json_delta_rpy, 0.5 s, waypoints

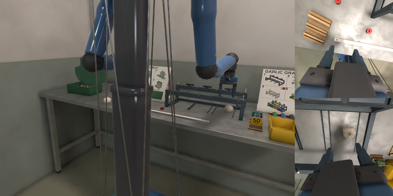R 503 -306 122, 9 1 -100, 21 -98 1, 68. L 274 190 166, 21 -1 -98, 0 -100 1, 55. Base. Camera -789 -438 435, 85 46 -27, 48 -88 1

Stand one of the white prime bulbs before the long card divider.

{"right": {"position": {"x": 30.6, "y": -18.2, "z": -31.3}, "rotation": {"roll": -0.3, "pitch": 3.2, "yaw": 1.9}, "grip": 0.77}, "left": {"position": {"x": -0.6, "y": -0.3, "z": 0.2}}, "base": {"forward": -0.2, "left": -0.1, "turn_left": 0.0}}
